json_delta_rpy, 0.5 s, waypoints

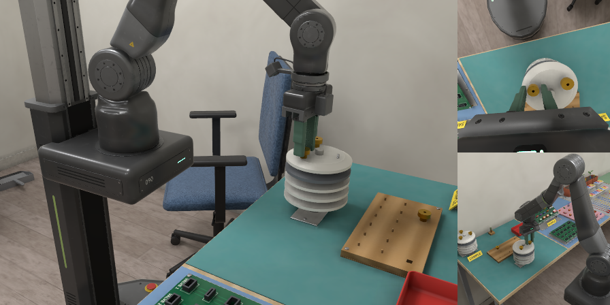R 502 17 156, 0 0 -100, 19 98 0, 30. Base. Camera 745 -754 480, -44 81 -39, 88 47 0

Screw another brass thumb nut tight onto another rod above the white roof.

{"arm": {"position": {"x": -0.3, "y": 0.3, "z": 1.0}, "rotation": {"roll": 0.2, "pitch": -0.4, "yaw": -4.4}, "grip": 0.14}, "base": {"forward": -0.1, "left": 0.0, "turn_left": 0.0}}
